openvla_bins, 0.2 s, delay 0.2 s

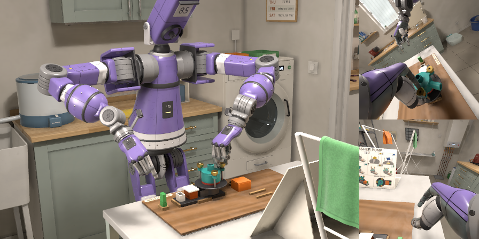R -83 168 1406, 48 81 33, 26 22 -94, 20, tips 15 23 125, 15 71 126, 7 43 74, -10 41 65. L 151 155 1592, 3 97 24, 76 -18 63, 10, tips 15 -29 124, 15 -64 125, 7 -44 63, -10 -43 56. Base. Camera 665, -3 -97 -24

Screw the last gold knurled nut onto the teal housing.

128 128 128 128 128 128 51 128 128 128 128 128 128 128 128 128 128 128 128 128 128 128 131 204 147 0 128 128 128 128 128 128 128 128 128 128 128 128 128 128 128
